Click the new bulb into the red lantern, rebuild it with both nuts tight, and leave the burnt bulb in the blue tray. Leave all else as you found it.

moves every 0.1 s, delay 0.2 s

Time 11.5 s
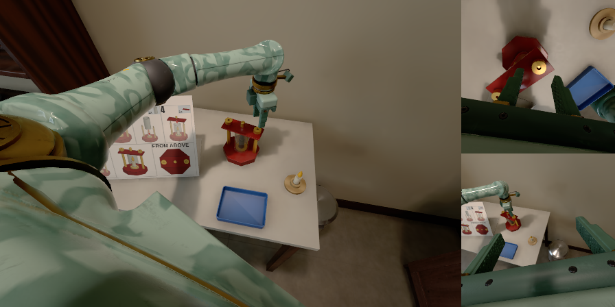C554 R591511273488551585597488520110e627534183 L523622375500600500526500403044e459561342 E537553

L500514499
L500519499499500501500
L500519500
L499518499
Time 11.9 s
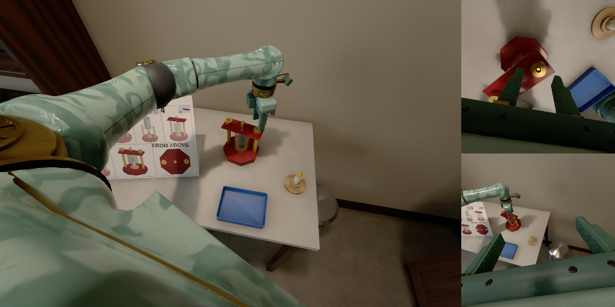C554 R591511273488551585597488520110e627534183 L523627375500600499526499403044e460563341 E537553

L499515499
L499508500
hold
hold
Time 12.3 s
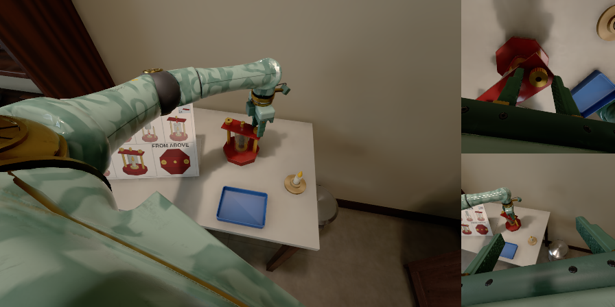C554 R591511273488551585597488520110e627534183 L523634375499600499526499403044e462566340 E537553

L500499500501500500460
L500500500500500500460
L500500499500500500461
L499500500
hold
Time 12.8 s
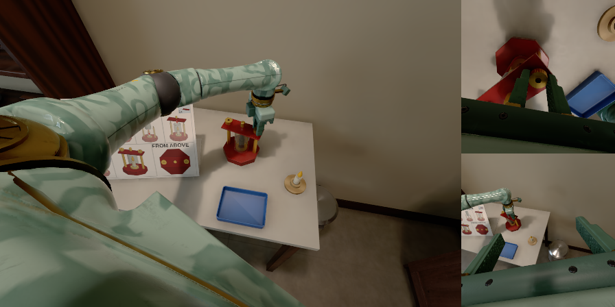C554 R591511273488551586597488520110e627534183 L523634375500600499526499403026e462567339 E537553

hold
L499500500500477500500
L500500500500454500500
L500500500500446500500
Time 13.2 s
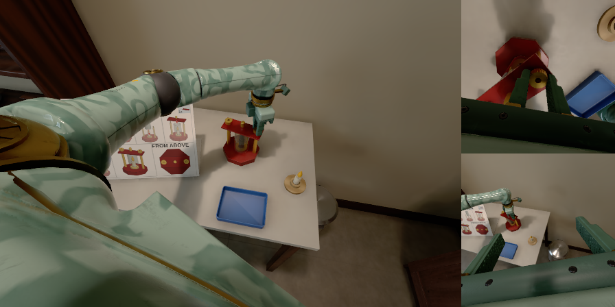C554 R591511273488551585597488520110e627534183 L523634375500600499530499405026e462567339 E537553

L499500500500445500500
L499499500500445500500
L499499500500445500500
L499499500500446500500
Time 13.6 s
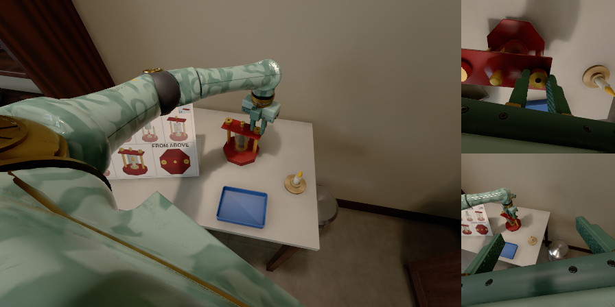C554 R591511273488551585597488520110e627534183 L523634375500600499591500458026e462566340 E537553

L499499500500446501500e501494502
L499499500500446501500
L499499500500446501500
L499499500500446501500
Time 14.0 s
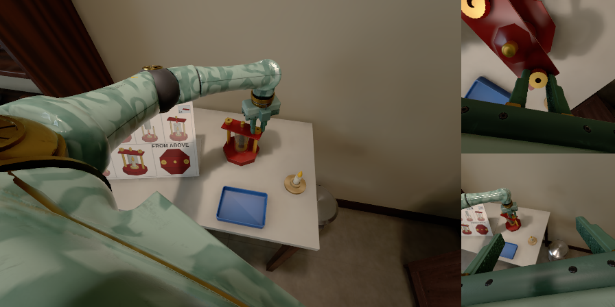C554 R591511273488551586597488520110e627534183 L523634375500600499592500539026e462565340 E537553

L499499500500445501500
L499499500500445501500
L499499500500446501500
L499499500500446500500e500495502
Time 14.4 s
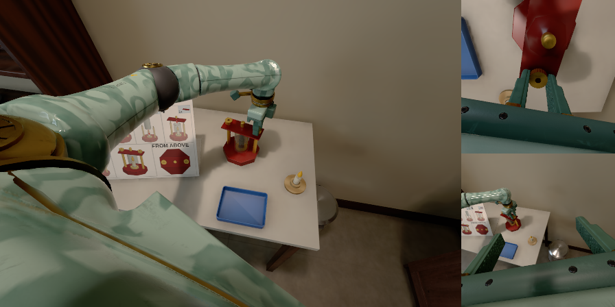C554 R591511273488551585597488520110e627534183 L523634375500600499533501594026e461564341 E537553

L499499500500446500500
L499499500500445500500
L499499500500446500500
L499499500500446500500
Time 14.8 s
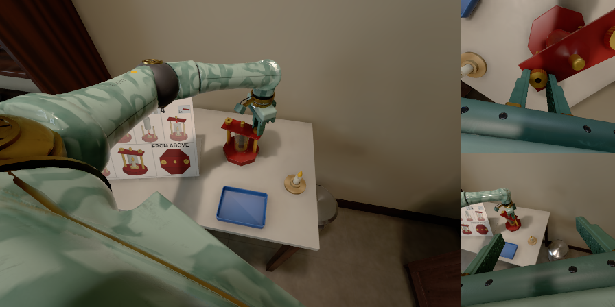C554 R591511273488551585597488520110e627534183 L523634375500600499452501588025e461562341 E537553

L499499500500445500500e503494503
L499499500500445500500
L499499500500446500500
L499499500500446500500
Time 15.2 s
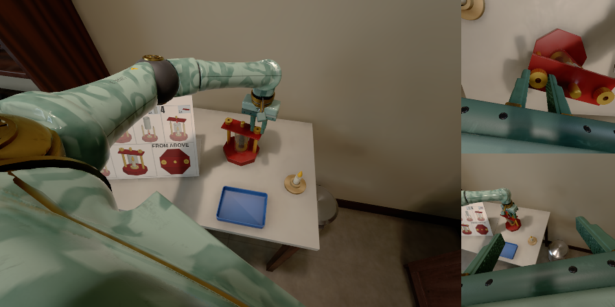C554 R591511273488551586597488520110e627534183 L523634375500600499403500523025e462561342 E537553

L499499500500446500500
L499499500500445500500
L499499500500449500510
L500499500500469500508
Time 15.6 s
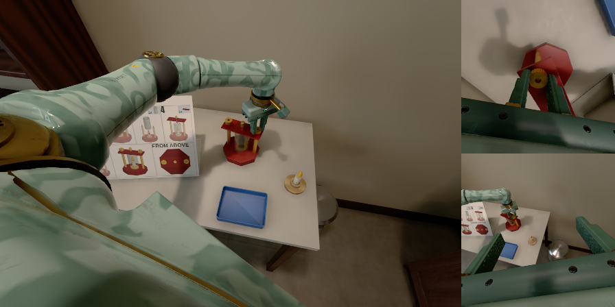C554 R591511273488551585597488520110e627534183 L523634375500600499417500444025e462559342 E537553

L500499500500489500500
hold
L500500499500504500500
L500500499500524500500
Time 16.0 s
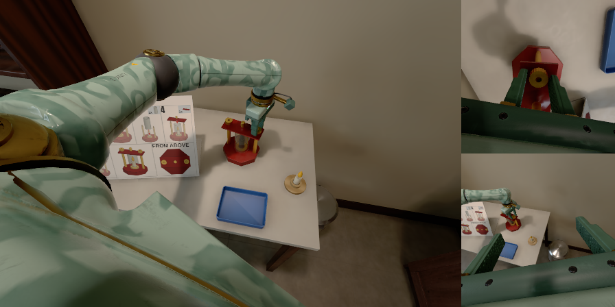C554 R591511273488551585597488520110e627534183 L523634375500600499445499417033e462558342 E537553

L500499500500544500500e500500500
L500499500500553500500
L500499500500554500500
L500500499500555500500
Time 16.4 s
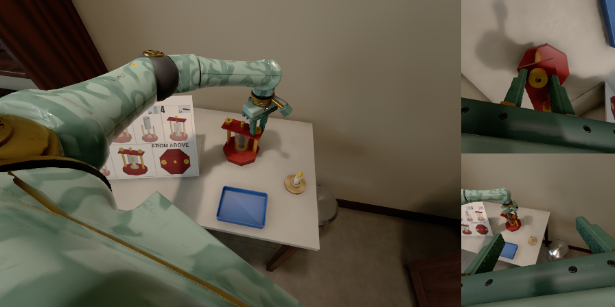C554 R591511273488551585597488520110e627534183 L523634375500600499414500449033e462559342 E537553

L500500499500555500500
L500500500500555500500
L500500500500554500500
L499500499500554500500
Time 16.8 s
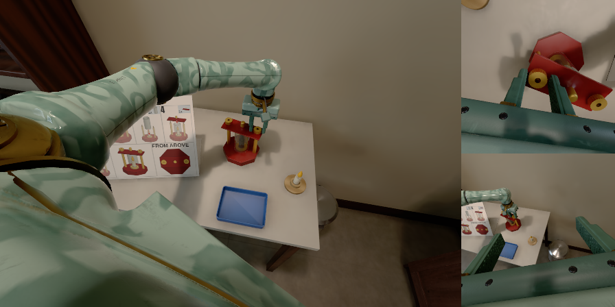C554 R591511273488551585597488520110e627534183 L523634375500600500405500530033e462561342 E537553

L500500499500554500500
L500499500500554501500
L500499500500554501500e501500499
L500500500500555500500
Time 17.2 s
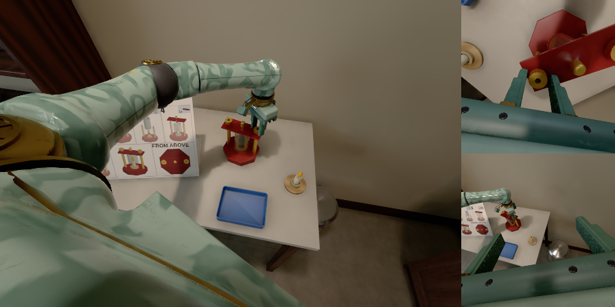C554 R591511273488551585597488520110e627534183 L523634375500600499458501591033e461563341 E537553

L499500500500555500500
L499500499500554500500
L500500499500554500500
L500499500500554500500
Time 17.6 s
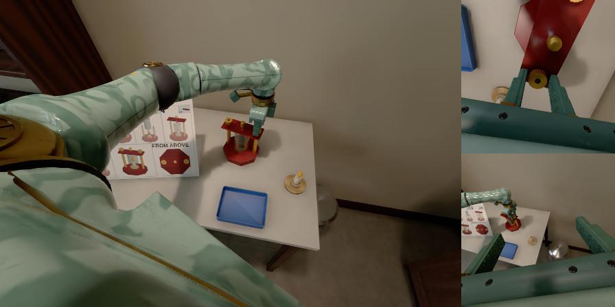C554 R591511273488551585597488520110e627534183 L523634375500600499540501592033e462564341 E537553

L500500500500555500500
L500500500500555500500
L499500500500554500500e499499500
L499499500500554500500
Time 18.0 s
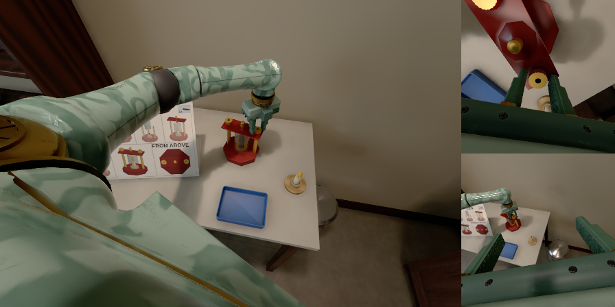C554 R591511273488551585597488520110e627534183 L523634375500600499595501532033e462565340 E537553

L499499500500554500500
L500500499499554500500
L500499500499554499500
L500500500500555499500
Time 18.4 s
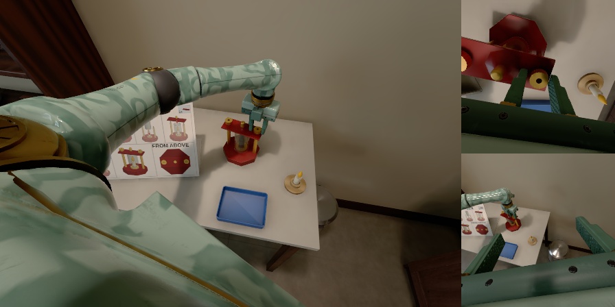C554 R591511273488551585597488520110e627534183 L523634375499600499588500452033e462566340 E537553

L499500500500551500500
L500500499500531500500
L500499500500511500500
L500499500
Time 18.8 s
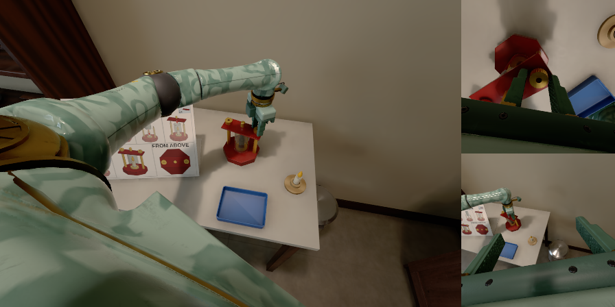C554 R591511273488551585597488520110e627534183 L523634375500600499530499404033e462567339 E537553

L500499500500500500466
hold
hold
hold
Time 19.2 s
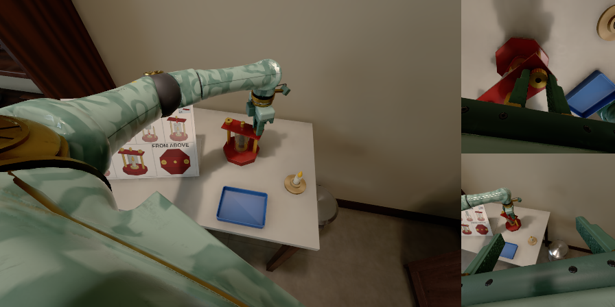C554 R591511273488551586597488520110e627534183 L523634375499600499525499403026e462567339 E537553

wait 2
L500500500501476500500
L500500500501453500500
L500500500501446500500e499495502
L500499500501446500500
L499499500501446500500
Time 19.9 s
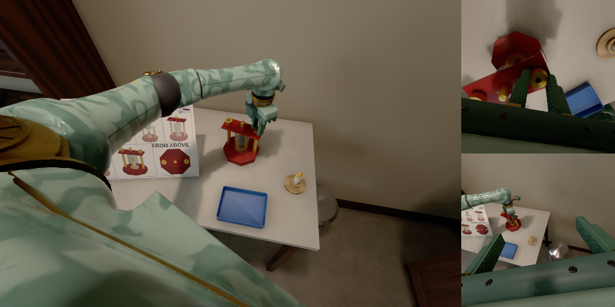C554 R591511273488551586597488520110e627534183 L523634375500600499557499418026e462567339 E537553

L499499501500446500500
L499499501500445501500
L499499501500445501500
L499499501501446501500
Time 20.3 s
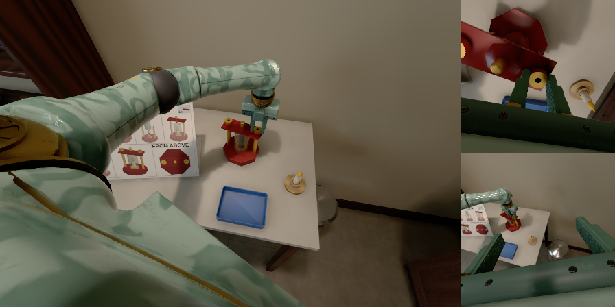C554 R591511273488551585597488520110e627534183 L523634375500600499599500487026e461566340 E537553

L499499501501446501500
L499499501500445501500e500494502
L499499500500445500500
L499499500500446500500
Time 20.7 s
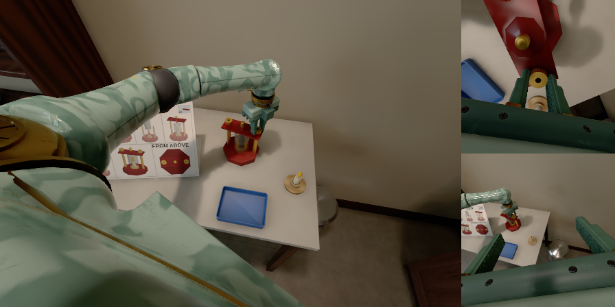C554 R591511273488551585597488520110e627534183 L523634375500600499576500565026e461565340 E537553

L499499500500446501500
L499499500500445501500
L499499500500445500500
L499499500500446500500
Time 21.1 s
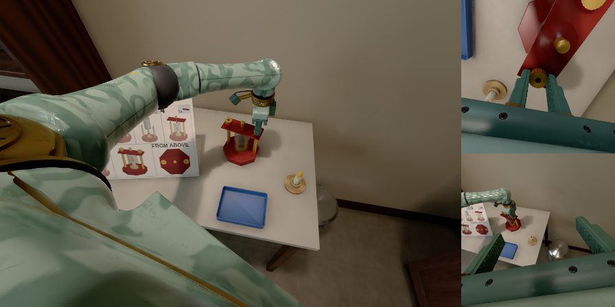C554 R591511273488551585597488520110e627534183 L523634375500600499503501600026e461563341 E537553

L499499500500445500500e500494502
L499499500500445500500
L499499500500446500500
L499499500500446500500
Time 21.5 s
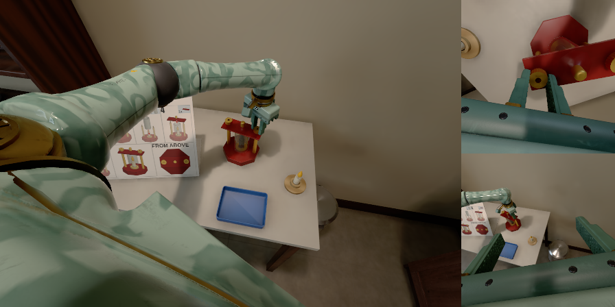C554 R591511273488551585597488520110e627534183 L523634375500600499427501569026e462561341 E537553

L499499500500446500500
L499499500500445500500
L499499500500445500500
L499499500500445500500e501493502
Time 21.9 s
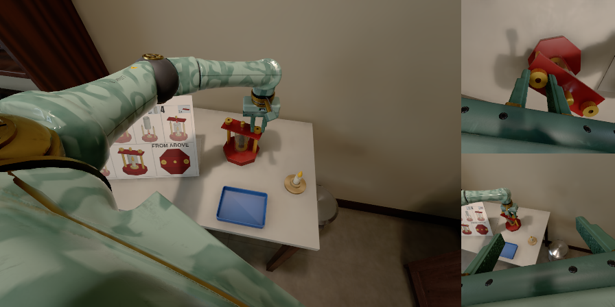C554 R591511273488551585597488520110e627534183 L523634375500600499400500493026e462560342 E537553

L499499500500449500510
L500499500500469500508
L500499500500490500500
hold
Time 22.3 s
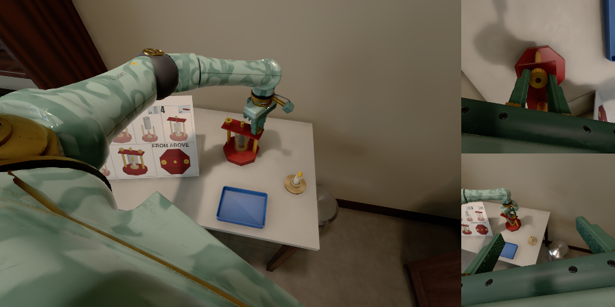C554 R591511273488551586597488520110e627534183 L523634375500600499437499422026e462558343 E537553

L500500499500504500500
L500500499500523500500
L500500499500544500500
L499499500500553500500
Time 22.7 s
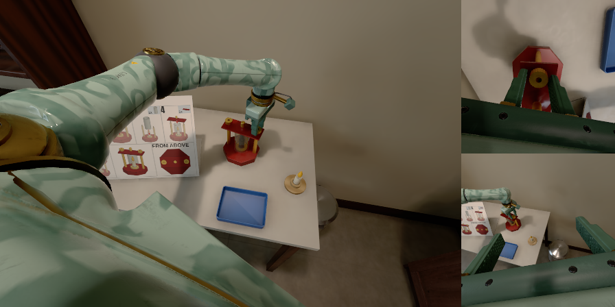C554 R591511273488551585597488520110e627534183 L523634375500600499443499418034e462558343 E537553

L499499500500554500500
L500500500500555500500
L500500499500555500500
L500500500500554500500
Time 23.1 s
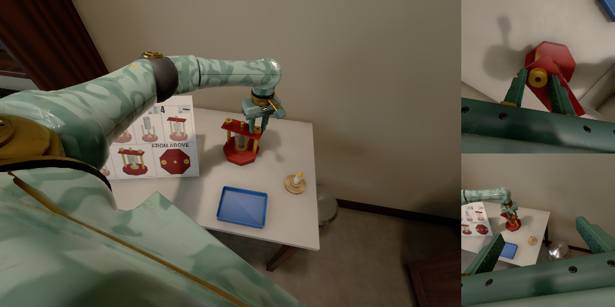C554 R591511273488551585597488520110e627534183 L523634375500600499402500478034e462560342 E537553

L499500500500554500500e500501500
L500500499500555500500
L500499500500555500500
L500499500500555500500
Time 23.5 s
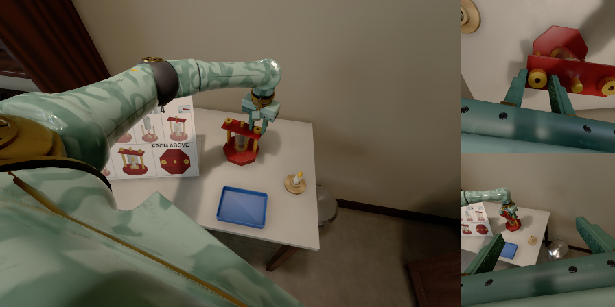C554 R591511273488551585597488520110e627534183 L523634375500600499418501558034e462561342 E537553

L500500499500554500500
L500500499500554500500
L500500500500554500500
L499499500500554500500
